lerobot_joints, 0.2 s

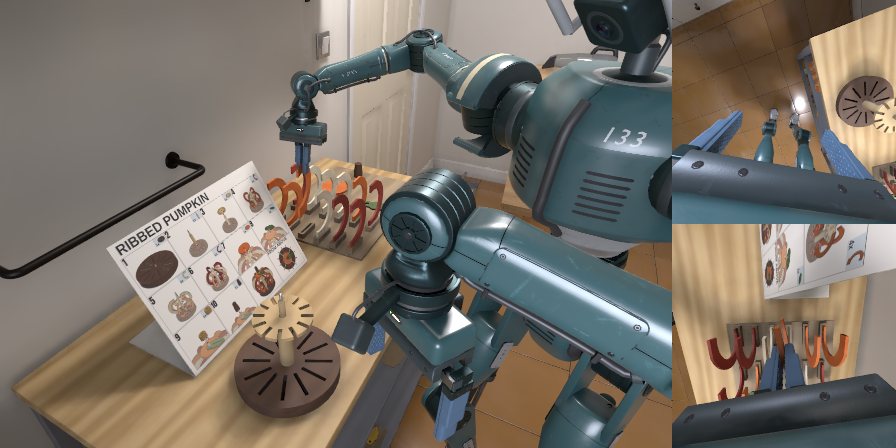R joints 71 112 -84 97 -78 72 120, 261 -606 228, 11 7 -99, 69 -73 3, 6. L joints 91 29 -78 93 -89 102 -116, 476 109 327, 0 0 -100, 0 -100 0, 110. Torso joints 469. Base. Camera 686 334 719, -41 -73 -54, -87 49 -1
{"right_j1.pos": 70.5, "right_j2.pos": 111.6, "right_j3.pos": -83.9, "right_j4.pos": 96.6, "right_j5.pos": -78.3, "right_j6.pos": 72.1, "right_j7.pos": 119.6, "right_grip.pos": 5, "left_j1.pos": 90.6, "left_j2.pos": 29.4, "left_j3.pos": -78.1, "left_j4.pos": 93.1, "left_j5.pos": -88.8, "left_j6.pos": 102.1, "left_j7.pos": -116.1, "left_grip.pos": 100, "t1.pos": 469.2, "forward.pos": 0.0, "left.pos": 0.0, "turn_left.pos": 0.0}

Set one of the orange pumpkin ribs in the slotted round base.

{"right_j1.pos": 69.6, "right_j2.pos": 107.1, "right_j3.pos": -78.0, "right_j4.pos": 103.0, "right_j5.pos": -82.1, "right_j6.pos": 76.6, "right_j7.pos": 114.3, "right_grip.pos": 0, "left_j1.pos": 90.6, "left_j2.pos": 29.3, "left_j3.pos": -78.1, "left_j4.pos": 93.0, "left_j5.pos": -88.8, "left_j6.pos": 102.1, "left_j7.pos": -116.1, "left_grip.pos": 100, "t1.pos": 469.2, "forward.pos": 0.0, "left.pos": -0.1, "turn_left.pos": 0.0}
